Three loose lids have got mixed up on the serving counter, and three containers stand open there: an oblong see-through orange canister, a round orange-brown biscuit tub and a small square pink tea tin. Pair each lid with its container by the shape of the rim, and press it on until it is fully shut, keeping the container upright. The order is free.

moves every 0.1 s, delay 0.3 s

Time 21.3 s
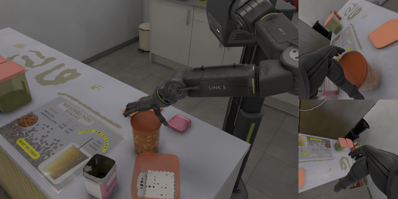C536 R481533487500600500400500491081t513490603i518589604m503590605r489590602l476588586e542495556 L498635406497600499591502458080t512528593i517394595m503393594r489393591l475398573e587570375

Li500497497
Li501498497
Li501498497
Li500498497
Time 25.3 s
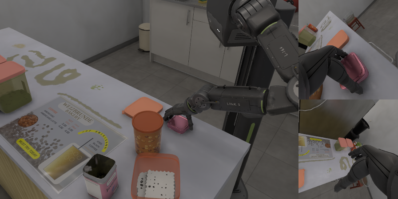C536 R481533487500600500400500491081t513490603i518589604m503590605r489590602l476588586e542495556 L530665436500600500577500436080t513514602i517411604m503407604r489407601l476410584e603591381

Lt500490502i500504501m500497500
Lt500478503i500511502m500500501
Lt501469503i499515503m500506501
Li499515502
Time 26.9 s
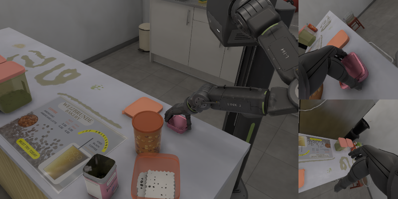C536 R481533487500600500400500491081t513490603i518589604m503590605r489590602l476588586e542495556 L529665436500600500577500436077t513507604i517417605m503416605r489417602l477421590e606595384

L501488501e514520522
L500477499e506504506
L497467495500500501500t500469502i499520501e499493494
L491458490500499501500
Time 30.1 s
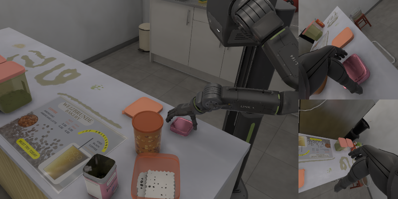C536 R481533487500600500400500491081t513490603i518589604m503590605r489590602l476588586e542495556 L532663432498600502584503446080t513513602i518408602m503407604r489407601l476410583e623610402

Lm500502500r500501500l500500501
Lt500494502i500505502m500507501r500506501l500505504
Lt500489503i500511503m500512501r500512501l500509506
Lm500510501r500508501l500509505
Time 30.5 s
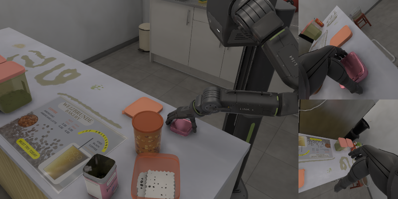C536 R481533487500600500400500491081t513490603i518589604m503590605r489590602l476588586e542495556 L532665432498600501584503446080t513513602i518408602m503407604r489407601l476410583e623610402

Lt500493501i500508501r500506501l500503502
Lt500497500i500505501m500501500r500502500l500504502
Lt500485503i500510502m500504501r500503500
Lt501472502i500515502m500507500r500503500
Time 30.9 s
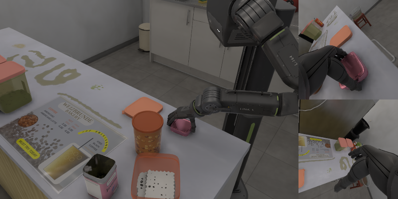C536 R481533487500600500400500491081t513490603i518589604m503590605r489590602l476588586e542495556 L532665432498600501584503446079t513508603i518416605m503416605r489417602l476418589e623610402

Lt501470502i499516502m500508500r500504501
Lt501466502i499521500m500513499r501505501l501502501
Lt500467502l501505501
hold
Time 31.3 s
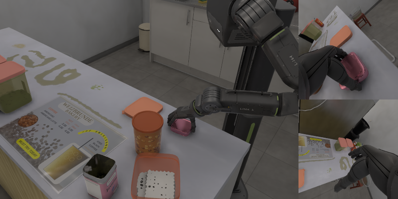C536 R481533487500600500400500491081t513490603i518589604m503590605r489590602l476588586e542495556 L532665432498600501584503446077t513507604i518417605m503417605r489417602l476421590e623610402

Lm501512500r500504500l500503501
hold
hold
Le501503504
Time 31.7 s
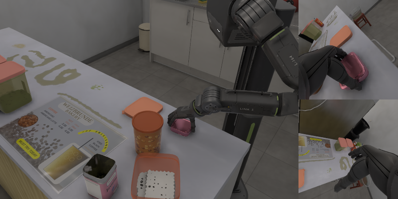C536 R481533487500600500400500491081t513490603i518589604m503590605r489590602l476588586e542495556 L532665432498600501584502446077t513508604i517418605m503418605r489418602l477424591e623610402

Le503509511
L500500501e505515519
L500498501e505516522
L500489501e504510515
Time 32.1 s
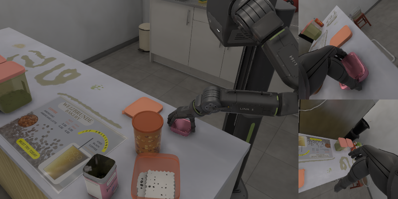C536 R481533487500600500400500491081t513490603i518589604m503590605r489590602l476588586e542495556 L532665432498600501584502446077t513508604i517418605m503418605r489418602l477424591e623611404

L500479500e502502504
L499468495t498466502r501504501l500501500
L496460489500499501500
L492453480
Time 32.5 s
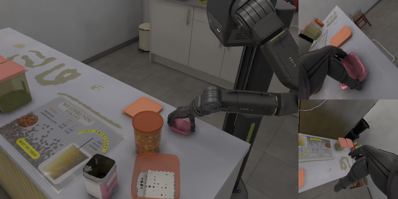C536 R481533487500600500400500491081t513490603i518589604m503590605r489590602l476588586e542495556 L532664432498600501584502446077t513508604i517418605m503418605r489418602l477424591e624615409

L489449472500499502500e489480472
L486447466499499502500e486478469
L485445464499498502500
L484445463499498502500
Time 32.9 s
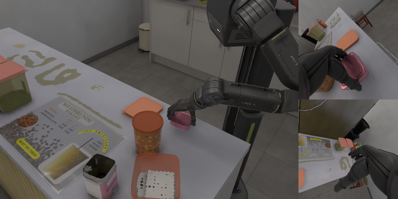C536 R481533487500600500400500491081t513490603i518589604m503590605r489590602l476588586e542495556 L530651427497600501585503447077t512508604i517418605m503418605r489418602l477424591e622611402

L483446463e477490480
L479451460499498502500
L474457457499498503500
L468467454499498503500
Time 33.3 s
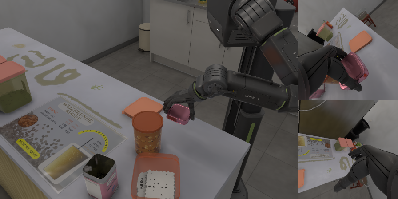C536 R481533487500600500400500491081t513490603i518589604m503590605r489590602l476588586e542495556 L525635416495600501585504448077t512508604i517418605m503418605r489418602l477424591e619606395

L462476452499498503500
L458485452499498503500
L456493453498497504500
L454497454498497504500t501466502i500519500r500503500
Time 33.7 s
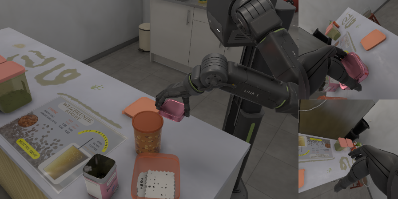C536 R481533488500600500400500491081t513490603i518589604m503590605r489590602l476588586e542495556 L516620400493600500586506450077t512508604i517418605m503418605r489418602l477424591e606600386

L454501456498497504500
L455503460e464461484
L458506464498497503500e464464488
L459511466498497504500e460490497
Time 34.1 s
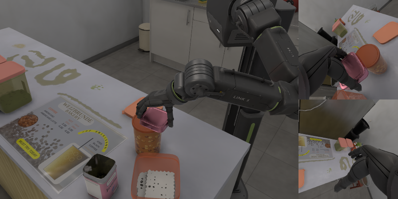C536 R481533487500600500400500491081t513490603i518589604m503590605r489590602l476588586e542495556 L500617384489599499587509452077t512508604i518418605m503418605r489418602l477424591e594590379

L456516469498496504500
L452523476
L449528484498498503500
L454530492
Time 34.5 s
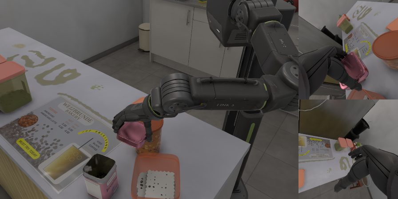C536 R481533487500600500400500491081t513490603i518589604m503590605r489590602l476588586e542495556 L487619373487599498588511454077t513508604i518418604m503418605r489418602l477424591e585582377

L467528498
L480521501498500501500
L492513502
hold
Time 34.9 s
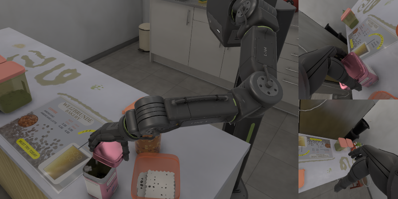C536 R480533487500600500400500491081t513490603i518589604m503590605r489590602l476588586e542495556 L470629364484599497589513456077t513508604i518418604m503418605r489418602l477424591e563594384

hold
hold
hold
hold
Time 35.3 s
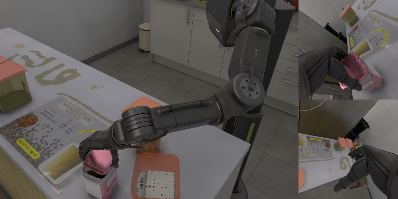C536 R481533488500600500400500491081t513490603i518589604m503590605r489590602l476588586e542495556 L466633364483599496589513456077t513508604i518418604m503418605r489418602l477424591e560595385

hold
L501503501498500500500
L500507501497500500500
L499508500
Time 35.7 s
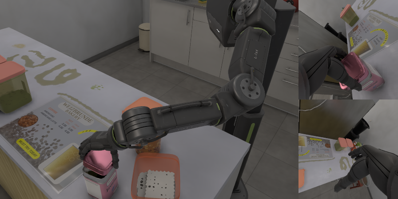C536 R481533487500600500400500491081t513490603i518589604m503590605r489590602l476588586e542495556 L466633364483599496589513456077t513508604i518418604m503418605r489418602l477424591e560595385

L498506500
L496503500
L496501500
L496500500500500499500t500466502i500520501m499512500r501504500l501502501
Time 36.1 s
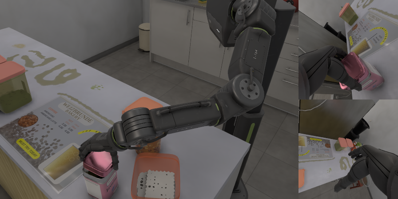C536 R481533487500600500400500491081t513490603i518589604m503590605r489590602l476588586e542495556 L466635364483598494589512456077t513508604i518418604m503418605r489418602l477424591e560596386

L497499500500500498500
L498500500501500496500
L498501500502500493500
L498503500503500491500l501500500
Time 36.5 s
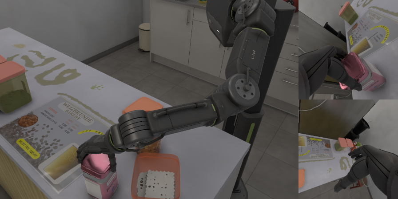C536 R481533487500600500400500491081t513490603i518589604m503590605r489590602l476588586e542495556 L464636363484599494589512456077t513508604i518418605m503418605r489418602l477424591e556596387

L498503501503500490500
L499503501502500492500
L500503502501500494500
hold
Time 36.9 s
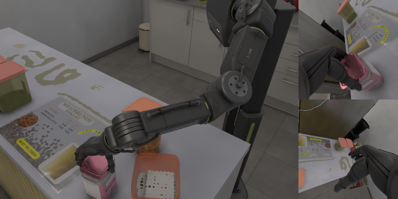C536 R481533487500600500400500491081t513490603i518589604m503590605r489590602l476588586e542495556 L463637363490599496589507456077t513508604i518418605m503418605r490418602l477425592e552594389

hold
hold
hold
hold
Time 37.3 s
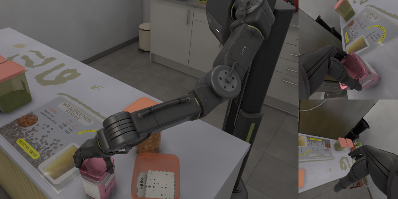C536 R481533487500600500400500491081t513490603i518589604m503590605r489590602l476588586e542495556 L463639363499600498590501456077t513508604i518418605m503418605r490418602l478424591e546592391

L502500502t500459501i499523500m501514499r500505501l499501500
L502502501t501448497i499529499m501517499r500507501
L502504501t502447496i499530499
L502505501
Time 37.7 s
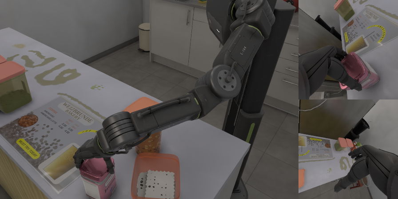C536 R481533487500600500400500491081t513490603i518589604m503590605r489590602l476588586e542495556 L463639363499600498590500456077t513508604i518418605m503418605r490418602l478424591e546592391

L501505502t501448496i499531498m500518498
L502505502
L502506502r501506500
L501508502
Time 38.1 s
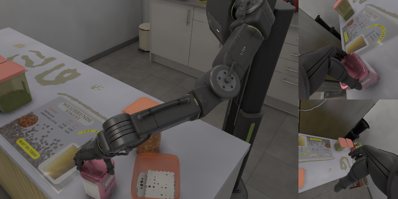C536 R481533487500600500400500491081t513490603i518589604m503590605r489590602l476588586e542495556 L463640363498600498590501456076t514507604i518418605m503418605r489418602l477426592e545592391

L501510502
L501511502
L501511501t502447495r501508501l500502501
L501511501
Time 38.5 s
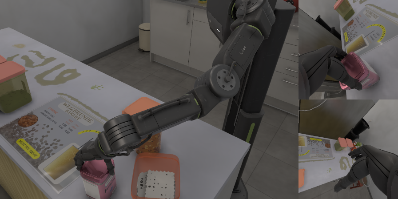C536 R481533488500600500400500491081t513490603i518589604m503590605r489590602l476588586e542495556 L463641363498600498590501456076t514507604i517418605m502418605r489419602l477425592e545592392

hold
hold
hold
L501503501
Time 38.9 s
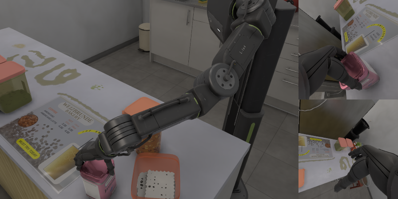C536 R481533488500600500400500491081t513490603i518589604m503590605r489590602l476588586e542495556 L463641363497600498590501456076t514507604i517418605m502418605r489419602l476425592e544592392

L501498501t501460500i500524500m501513499r501505500l501502500
L501497501t500487502i500508501m500505500r500502500l500501500
Lt499500500i500499500m500499500r500499500l500499500
Lt499501499i500499500r500498500l500500501
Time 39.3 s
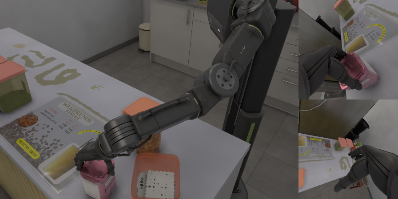C536 R481533488500600500400500491081t513490603i518589604m503590605r489590602l476588586e542495556 L463641363497600498590501456076t514507604i517418605m502418605r489419602l476425592e544592392

Lt499501499i500498500m500498500r500498500l500499500
L503498503t499501499i500498500m500498500r500497500l500497499
Lt499505497i500494500m500493500r500493500l500493497
Lt498509495i500489496m500489497r500489497l500489495
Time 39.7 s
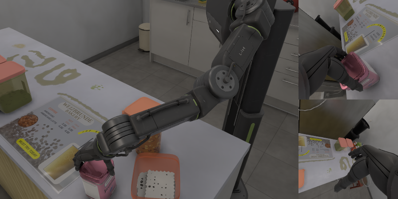C536 R480533487500600500400500491081t513490603i518589604m503590605r489590602l476588586e542495556 L463641362498600498590501456080t514510603i517416604m502417605r489418602l476424591e545592392

Lt499507497i500492497r501491497l500486492
Lt500503499m501495498
L502497502i500503502m501503502r501502501l500498499
L502489503t500494504i500505503r500504502
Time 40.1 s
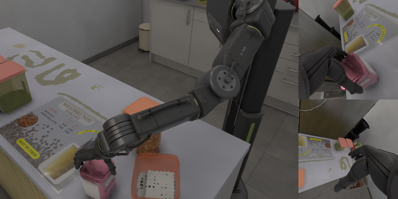C536 R481533487500600500400500491081t513490603i518589604m503590605r489590602l476588586e542495556 L463640363499600498590500456080t513516599i518408602m502408604r489408601l477417588e545592392

L503479506t500496503i500503501m501500500r500504502
L507474518500501500500t500490503i500507502m500502500
L512474533501503500500t500498501i500501501m500502501r500500501
L517478550501504500500t500491503i500502501m500502501r500500501
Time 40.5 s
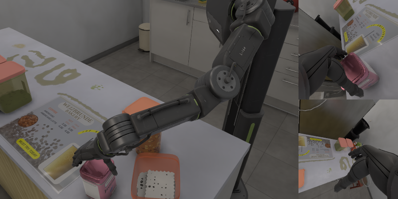C536 R481533487500600500400500491081t513490603i518589604m503590605r489590602l476588586e542495556 L463639363499600498590500456080t513516601i518409604m503409604r490409601l477412586e546592391

L521482561501505500500t500501500i500498500m500501501e537505485
L523486567501505500500
L523490569501505499500t500503499
L523493570501505499500
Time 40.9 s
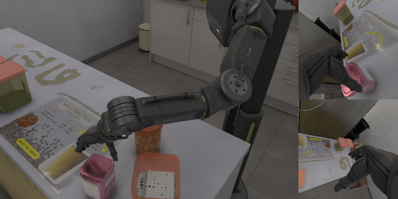C536 R481533487500600500400500491081t513490603i518589604m503590605r489590602l476588586e542495556 L466631373498600498589500454080t513508604i518412604m503410605r490409602l477412586e558594386

L523495570502505499500
L523496570502506499500
L523498569502506500500
L523499569501506500500
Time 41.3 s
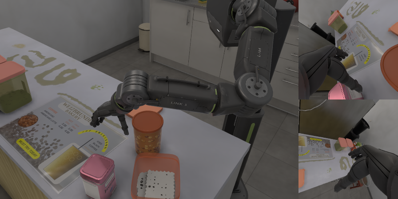C536 R481533488500600500400500491081t513490603i518589604m503590605r489590602l476588586e542495556 L473628396499600498586500449080t513511603i518412604m503410605r490410602l477412586e567594383

L522502569501505500500
L522508568501505499500
L521516566501505499500
L520525562501505499500
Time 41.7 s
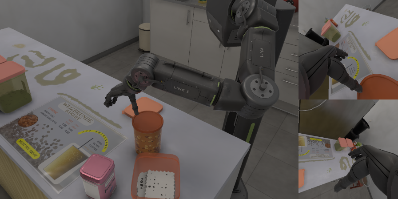C536 R481533487500600500400500491081t513490603i518589604m503590605r489590602l476588586e542495556 L480627418499600498583500444080t513511603i518412604m503410605r490410602l477412586e569596383

L519533558501504500500
L517539552501504500500
L516542546501503500500
L512537536501503500500
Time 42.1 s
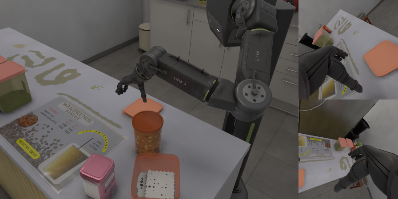C536 R481533488500600500400500491081t513490603i518589604m503590605r489590602l476588586e542495556 L487633439500600499579499439080t513511603i518412604m503410605r490410602l477412586e567603388

L510528527
L506517515
hold
L501502503
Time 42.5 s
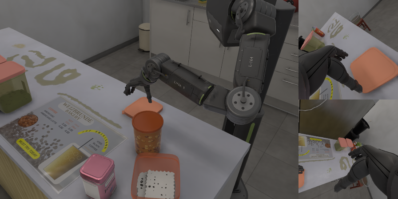C536 R481533487500600500400500491081t513490603i518589604m503590605r489590602l476588586e542495556 L491646454500600500577500436080t513511603i518412604m503410605r490410602l477412586e567612394

hold
hold
L501499501
hold
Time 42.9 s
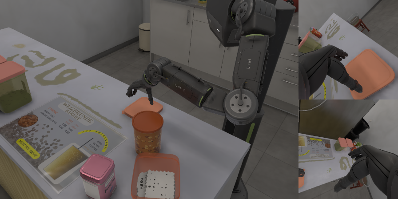C536 R481533487500600500400500491081t513490603i518589604m503590605r489590602l476588586e542495556 L492650456500600500577500436080t513511603i518412604m503410605r490410602l477412586e567613395

Li501499500r500507501l500501501
Li502499500m501500500r500531497l501517506
Lr501553476l504543499
Lm502500500r502545459l506552476
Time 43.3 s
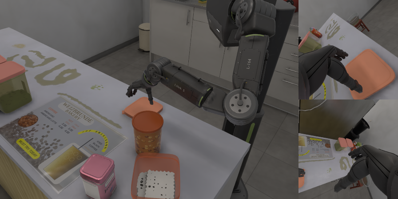C536 R481533487500600500400500491081t513490603i518589604m503590605r489590602l476588586e542495556 L492650456500600500577500436080t513511603i518412604m503410605r490410602l477412586e567613395

Li501500500m501500500r501523458l504535460
Lr501505479
hold
Lr500500498l500499496
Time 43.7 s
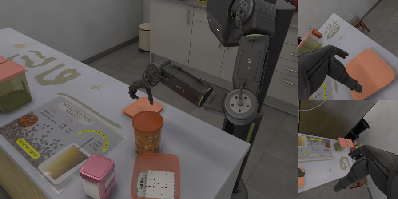C536 R481533487500600500400500491081t513490603i518589604m503590605r489590602l476588586e542495556 L492650456500600500577500436080t513511603i519411604m505410605r491465572l482464575e567613395

L501503501t500497501i500501500m500503500r500499496l500499498
L501510501r500499497l500500498
L501518501500500501500m500502500
L502524502
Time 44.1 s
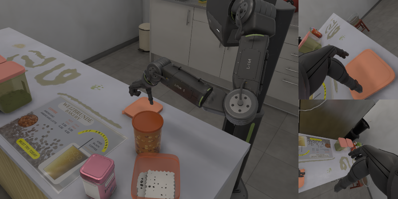C536 R481533487500600500400500491081t513490603i518589604m503590605r489590602l476588586e542495556 L492650456500600500577500436080t513511603i520412605m505410605r491467558l482467551e567613395

L502525502501500501500
L502523501
L502519501
L501514501
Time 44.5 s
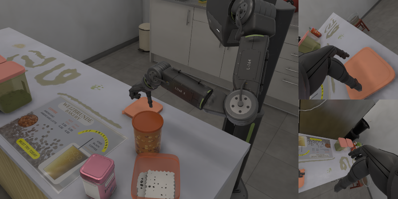C536 R481533487500600500400500491081t513490603i518589604m503590605r489590602l476588586e542495556 L492655456499600500577501436080t513508604i520416606m505413605r492466556l482467550e568615396

L500509504
L499504509
L498503517
L496503526i500496499
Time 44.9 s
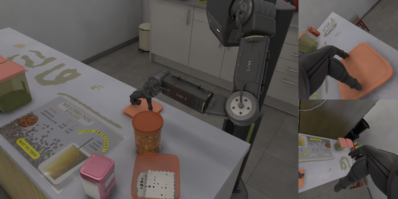C536 R481533487500600500400500491081t513490603i518589604m503590605r489590602l476588586e542495556 L492662456499600501577502436080t513508604i520416606m505413605r492466556l482467550e570617397

L494503534i500495498
L493503539i501495498
L492503542i501497499m501499501
L492503543i500498499
